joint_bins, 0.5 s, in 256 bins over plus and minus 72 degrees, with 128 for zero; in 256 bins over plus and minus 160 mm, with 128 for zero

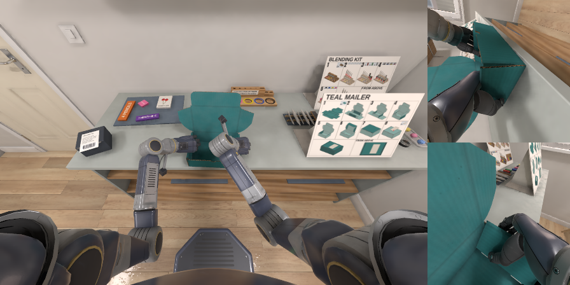R joints -16 23 -19 90 -36 -99 113, 532 -109 42, 47 13 -87, 20 -98 -3, 52, tips 15 12 124, 21 79 125, 4 80 125, -13 77 121, -27 80 109. L joints 1 13 2 94 42 -72 -110, 539 113 26, 69 -1 -72, 2 100 0, 3, tips 15 -40 122, 21 -58 125, 4 -59 124, -12 -60 121, -27 -61 109. Torso joints 553. Base. Head 0 52. Camera 106 1 607, 61 0 -79, 0 -100 0

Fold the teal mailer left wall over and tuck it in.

122 139 131 111 126 112 143 64 128 130 127 128 125 127 128 126 128 128 123 128 129 123 128 128 128 128 128 128 128 128 2 128 128 128 128 128 128 128 128 128 128 128 128 128 128 128 128 128 128 128 128 128
